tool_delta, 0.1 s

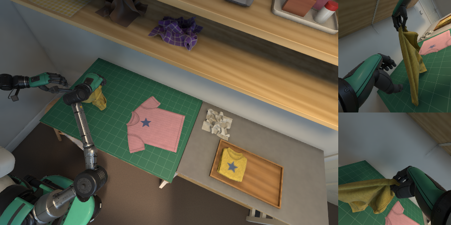R -290 718 533, 6 93 38, 15 -38 91, 0, tips 21 49 120, 22 65 126, 3 58 124, -12 56 122, -27 58 109. L -516 821 570, 53 82 20, -76 57 -31, 60, tips 15 -9 124, 21 -84 125, 4 -84 125, -13 -85 122, -28 -87 109. Base. Camera 1007, 10 87 48, 99 -12 0

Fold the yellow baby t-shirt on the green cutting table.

R487521481492502495500t499525485i498475490m501493496r500499500l500499500 L502496502506502504501t500500500i500500500m500500500r500500500 B500500500
